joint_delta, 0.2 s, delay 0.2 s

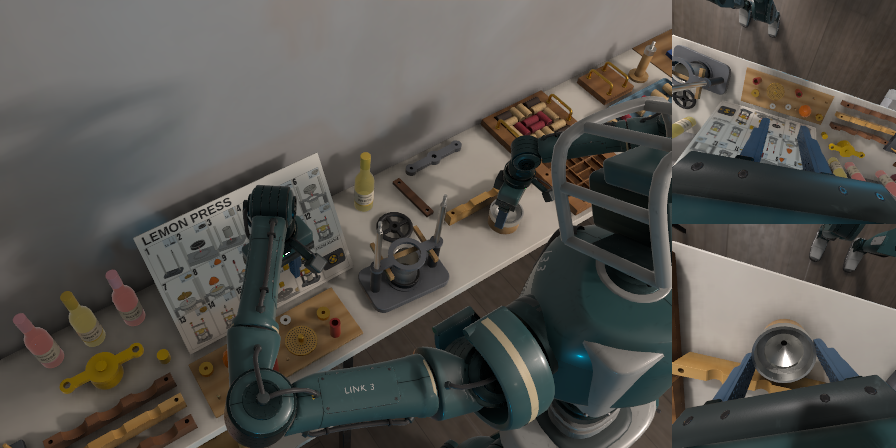R joints 69 50 -99 96 72 -67 22, 438 -256 46, 0 -1 -100, -47 88 -1, 80. L joints 122 73 -113 110 101 -94 41, 400 360 331, 1 0 -100, -8 100 0, 40. Torso joints 484. Base. Camera -160 587 1321, 50 -30 -81, -53 -85 -1

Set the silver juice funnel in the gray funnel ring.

R512508507516508483502488 L500501500501500500500500 B500500500
